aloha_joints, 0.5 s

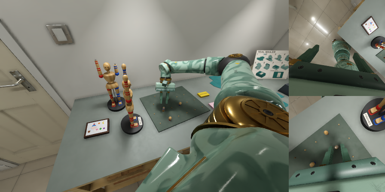R joints 99 83 -109 93 -103 104 -160, 353 -463 100, -28 31 -91, 73 69 1, 24. L joints 144 43 -110 108 162 -114 97, 417 200 381, 0 0 -100, 0 -100 0, 110. Torso joints 310. Base. Head -46 42. Camera 135 -60 552, 52 -53 -67, -72 -70 0
[2.506, 0.752, -1.915, 1.878, 2.826, -1.990, 1.697, 1.00, 1.727, 1.447, -1.900, 1.625, -1.791, 1.809, -2.789, 0.22, 0.310, 0.000, 0.000, 0.000, -0.799, 0.739]

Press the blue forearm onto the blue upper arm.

[2.506, 0.752, -1.915, 1.878, 2.826, -1.990, 1.698, 1.00, 1.691, 1.449, -1.912, 1.620, -1.786, 1.759, -2.814, 0.22, 0.310, 0.000, 0.000, 0.000, -0.799, 0.739]
